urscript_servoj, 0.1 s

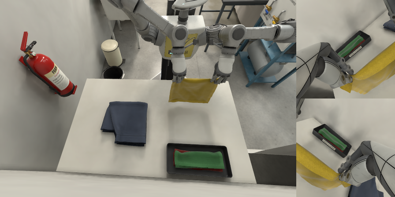R joints 151 56 -116 131 97 -54 94, 513 -44 294, 0 0 -100, 100 8 0, 0, tips 17 40 135, 27 54 136, 7 54 136, -11 52 131. L joints 107 75 -67 136 90 -84 81, 515 147 295, 0 0 -100, -99 13 0, 0, tips 17 -39 135, 28 -53 135, 7 -55 136, -11 -51 132. Torso joints 554. Base. Camera 984 -165 919, -48 -6 -87, -5 100 -4
servoj([2.6366, 0.9834, -2.0253, 2.2839, 1.6920, -0.9431, 1.6334]) # right
rq_move(255) # right
set_thumb([0.017, 0.040, 0.135]) # right
set_index([0.027, 0.054, 0.136]) # right
set_middle([0.007, 0.054, 0.136]) # right
set_ring([-0.011, 0.052, 0.131]) # right
servoj([1.8761, 1.3015, -1.1627, 2.3707, 1.5674, -1.4673, 1.4085]) # left
rq_move(255) # left
set_thumb([0.017, -0.039, 0.135]) # left
set_index([0.028, -0.053, 0.135]) # left
set_middle([0.007, -0.055, 0.136]) # left
set_ring([-0.011, -0.051, 0.132]) # left
set_torso([0.554])
set_base([0.000, 0.000, 0.0000])

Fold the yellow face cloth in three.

servoj([2.6395, 0.9859, -2.0261, 2.3043, 1.6810, -0.9412, 1.6546]) # right
set_thumb([0.020, 0.066, 0.125]) # right
set_index([0.021, 0.039, 0.130]) # right
set_middle([0.006, 0.045, 0.132]) # right
servoj([1.8740, 1.3090, -1.1599, 2.3930, 1.5678, -1.4664, 1.4232]) # left
set_thumb([0.020, -0.066, 0.124]) # left
set_index([0.022, -0.039, 0.130]) # left
set_middle([0.006, -0.045, 0.131]) # left
set_base([0.000, 0.000, 0.0003])
